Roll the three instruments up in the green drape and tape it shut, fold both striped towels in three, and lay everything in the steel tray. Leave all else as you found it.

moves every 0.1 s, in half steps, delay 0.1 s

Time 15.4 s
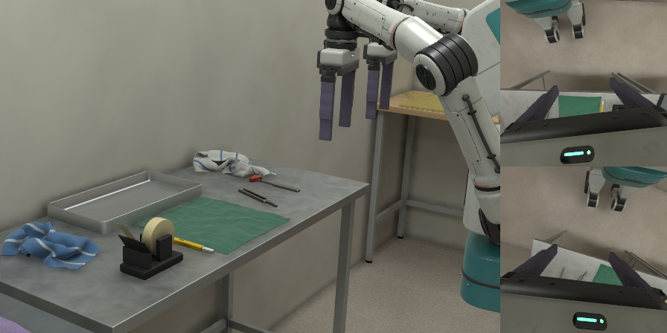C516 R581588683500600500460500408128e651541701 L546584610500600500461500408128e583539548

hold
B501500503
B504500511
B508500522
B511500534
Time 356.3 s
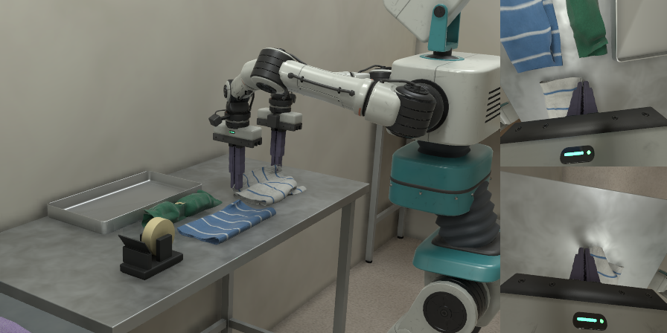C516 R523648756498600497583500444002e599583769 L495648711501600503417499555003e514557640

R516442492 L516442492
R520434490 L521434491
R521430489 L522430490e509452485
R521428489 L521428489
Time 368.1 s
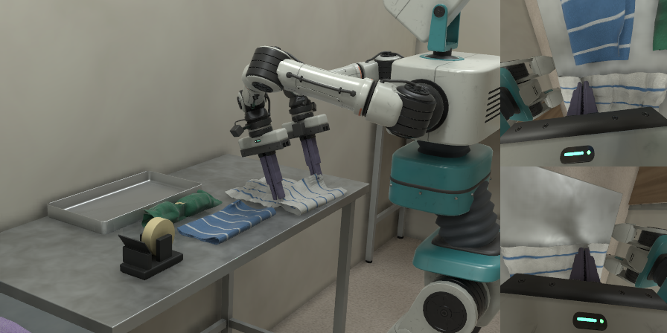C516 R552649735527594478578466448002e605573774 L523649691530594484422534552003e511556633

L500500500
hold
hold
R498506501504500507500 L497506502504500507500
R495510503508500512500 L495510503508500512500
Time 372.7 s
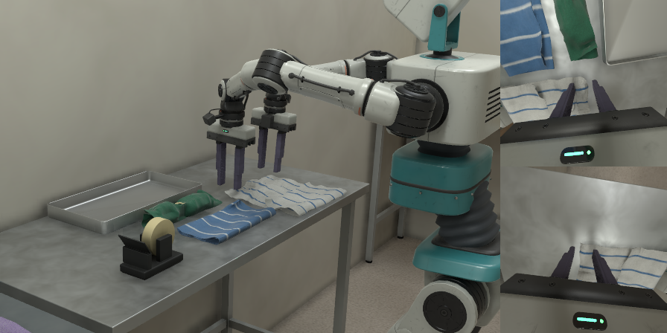C516 R518648755495600499583504444044e595572766 L489649713499600504417497556044e515558643

hold
hold
R502506499499500498500 L500504500
R502512499 L499510498499500498500
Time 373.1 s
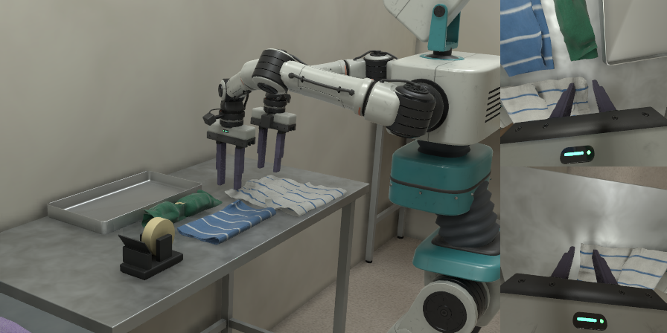C516 R518648755495600499583504444044e595572766 L489649713499600505417497556044e515558643

R502518499499500498500 L501518497
R503522501499500498500 L502522496499500498500
R504522500498500497500 L502522496498500497500
R503520498 L501520497
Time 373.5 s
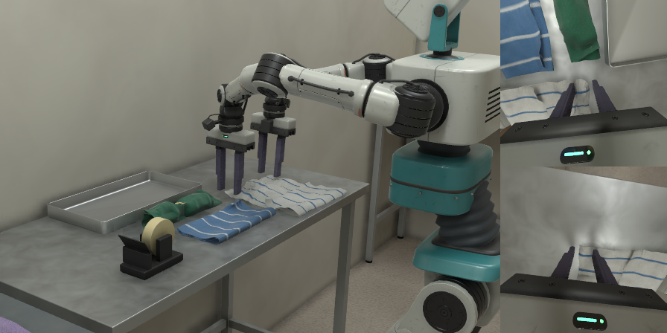C516 R518653755496600498583502444044e594574766 L489653712500600504417498555044e515560643

R502516499 L501516497
R500510500 L501510497499500498500
R500504500499500498500
L500504500
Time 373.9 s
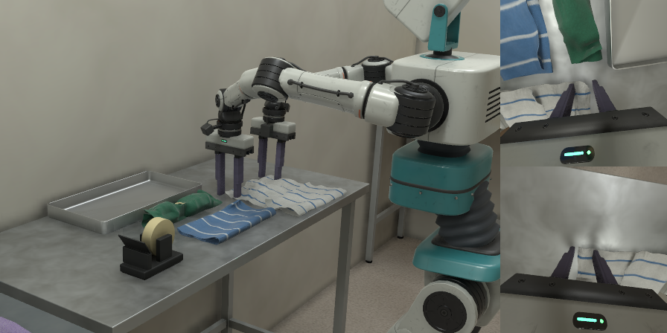C516 R519655755497600497583500444044e594576765 L490655712502600503417500555044e515563644

hold
hold
R502502499500500500497 L502504499500500500497
R503502498 L503504498
R503502498 L504504495
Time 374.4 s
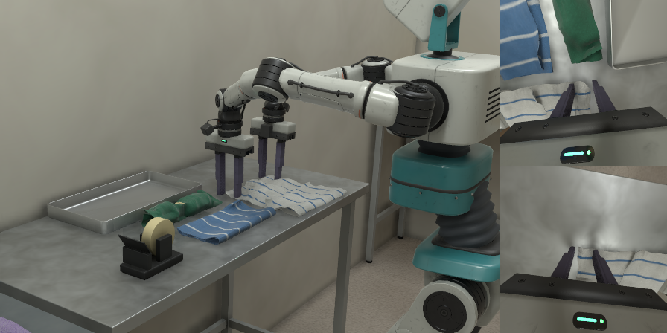C516 R519655755498600497583499444044e594576765 L490655712502600503417500556043e515563644

R503502498 L502504496501500502497
R503502498501500502497 L503504498
R503502498 L503504498500500500497
R503502498500500500497 L505504497
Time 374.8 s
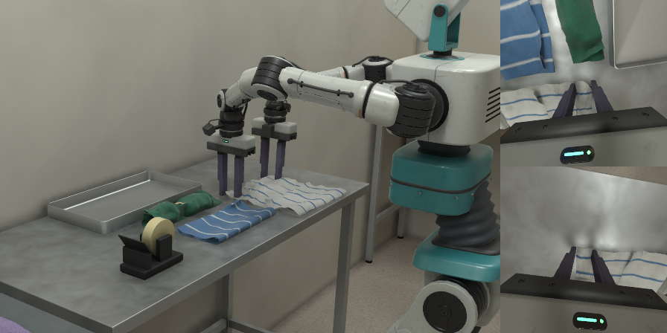C516 R520655754498600497583500444038e594576766 L491655711502600503417500556034e514562643

R503502498 L505504497500500500497
R503502498500500500497 L502504496
R503502498 L502504496500500500497
R503502498500500500497 L504504495
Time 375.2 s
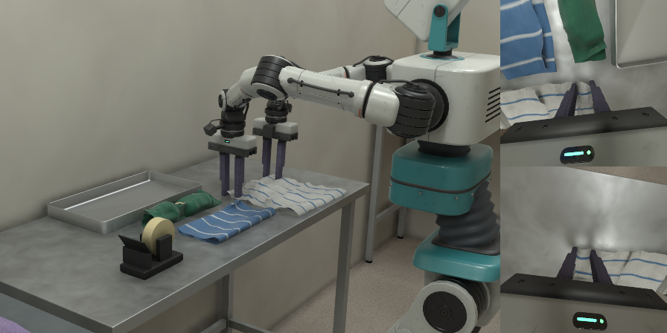C516 R521655753498600497583500444032e595575766 L492655710502600503417500556028e514562642

R503502498 L504504495500500500497
R503502498500500500497
R503502498 L503504498500500500497
R503502498500500500497 L505504497
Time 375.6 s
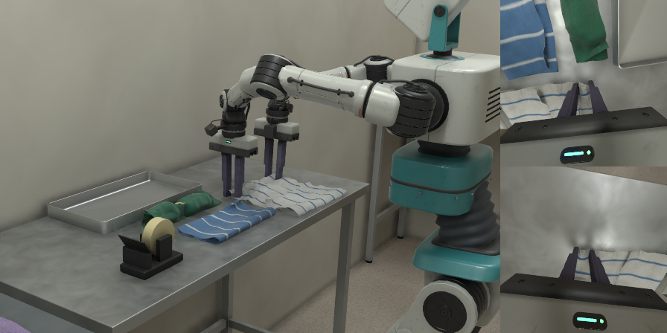C516 R521655753498600497583500444025e596575767 L492655710502600503417500556022e514561642

L505504497500500500497
R502502499500500500497
L500504500502500499497
R500502500500500500497
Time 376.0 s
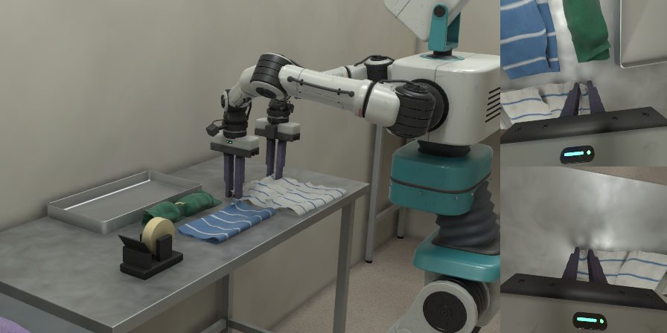C516 R522655753498600497583500444019e596575767 L493655709501600503417500556016e514561641

L500504500500500500497
R498502501500500500497
L500504500500500500497
R500502500500500500497
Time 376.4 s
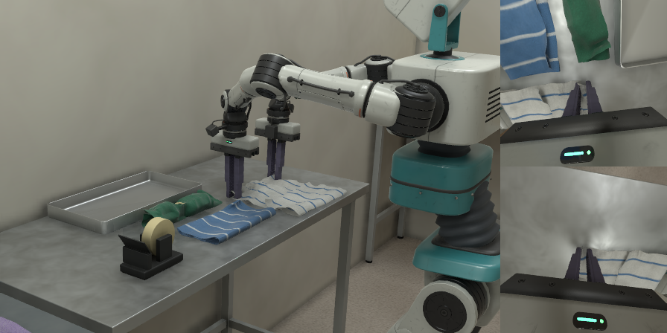C516 R522655753498600497583500444013e596575767 L493655709502600503417500556010e513561641

L500504500500500500497
R500502500500500500497
L500504500500500500497
R498502501500500500495
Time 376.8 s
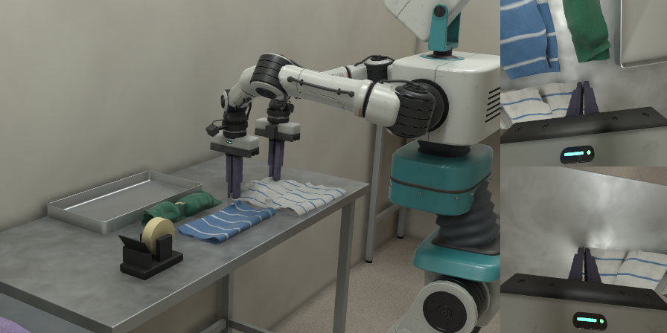C516 R522655753498600497583500444005e596575767 L493655709502600503417500556003e513561641

hold
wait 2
R500494500 L500494500
R502482499 L500484500
R503468498 L504470500
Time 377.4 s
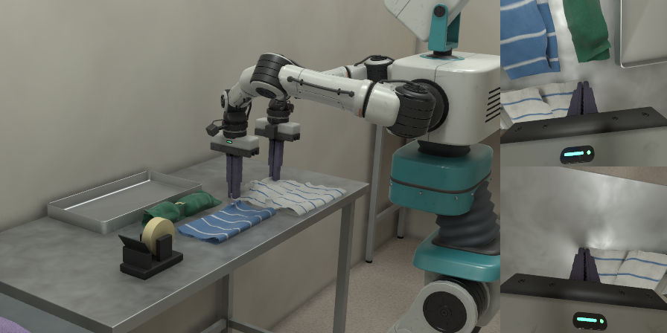C516 R522655753498600497583500444002e596575767 L493655709502600503417500556002e513560641

R507462496 L508462497
R510460493501500502500 L512462492501500502500
R515462490e515472512 L514462489
R519466485501500502500e515472512 L517464486501500502500
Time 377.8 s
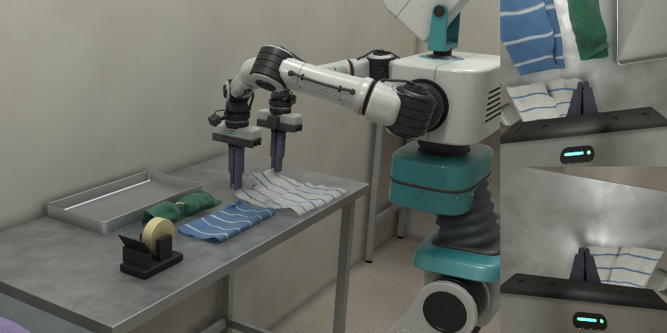C516 R523647752497600498583501444002e598571769 L495648709501600503417499556002e513555638

R522468486 L522468486
R524470485501500502500 L525472484501500502500
R527474483 L527474483
R529476482501500502500 L529476482501500502500
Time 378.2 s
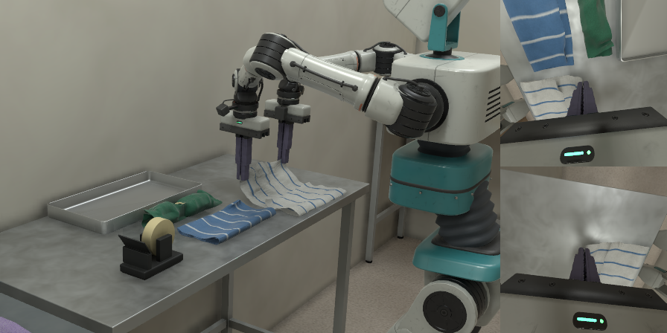C516 R528640749496600499583503444002e602565772 L499640705499600504417497556002e513548633

R530480480 L530480480
R532486479501500502500 L532486479501500502500
R534494478 L534492478e508472478
R535500477501500502500 L535498477501500502500
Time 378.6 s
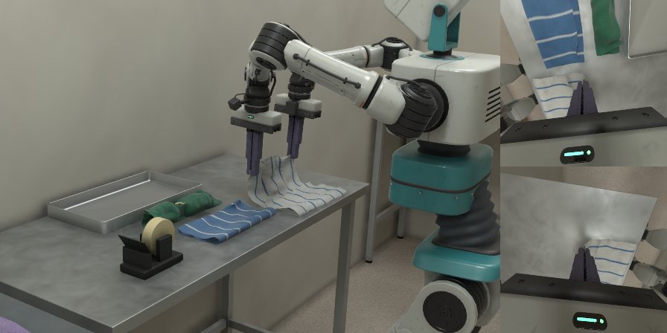C516 R535636744494600500583505444002e607562775 L506636701498600506417495556002e514542627

R535502477501500502500 L535504477501500502500
R534506478501500502500 L534506478501500502500
R533508477501500502500 L534508478501500502500
R534510478501500502500 L534510478501500502500
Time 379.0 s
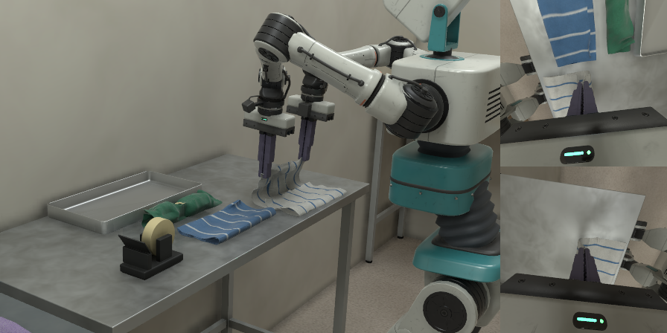C516 R543636739492600501583507445002e612562778 L514636696496600507417493555002e515537623

R534512478 L533512477501500502500
R532518479500500500500 L532516479
R530522480 L530520480
R529524482 L529526482
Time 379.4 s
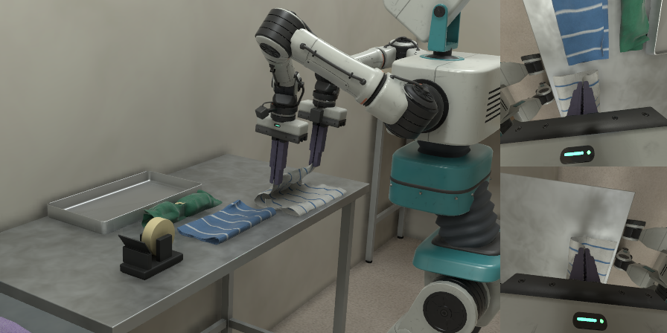C516 R550639734491600502583509445002e614563779 L521639691495600508417491555002e516535621

R527526483 L527528483
R524528485 L524526485
R520526487499500498500e506530506 L520524487499500498500
R515520490e506554506 L515520490e498506504
